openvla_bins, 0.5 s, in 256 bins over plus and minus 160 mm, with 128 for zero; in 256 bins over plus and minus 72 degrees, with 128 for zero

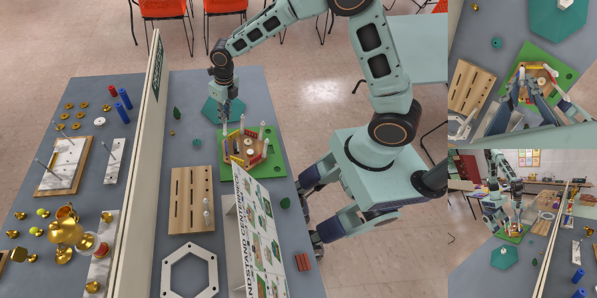R 4 -128 943, 2 57 82, 65 -63 43, 17. Base. Camera 1659, -2 -58 -82

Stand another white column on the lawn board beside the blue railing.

129 147 155 128 128 128 13 128 128 128
